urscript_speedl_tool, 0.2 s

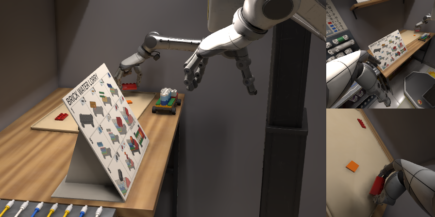R -141 521 2016, -4 98 21, -98 0 -21, 57, tips 12 13 134, 25 86 135, 7 87 135, -11 45 61. L 128 233 929, 15 94 30, 90 0 -44, 104, tips 9 10 133, 25 -112 135, 6 -113 135, -11 -113 131. Base. Camera 578, 1 30 95, 100 -2 0

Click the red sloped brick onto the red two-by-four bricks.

speedl(in_tool([0.061, 0.055, -0.019, -0.15, 0.04, -0.67]), a=5) # right
rq_move(150) # right
set_thumb([0.000, 0.000, 0.000]) # right
set_index([0.000, 0.000, 0.000]) # right
set_middle([0.000, 0.000, 0.000]) # right
set_ring([0.000, 0.000, 0.000]) # right
speedl(in_tool([0.000, 0.000, 0.000, 0.00, 0.00, 0.00]), a=5) # left
rq_move(0) # left
set_thumb([0.000, 0.000, 0.000]) # left
set_index([0.000, 0.000, 0.000]) # left
set_middle([0.000, 0.000, 0.000]) # left
set_ring([0.000, 0.000, 0.000]) # left
set_base([0.000, 0.000, 0.00])
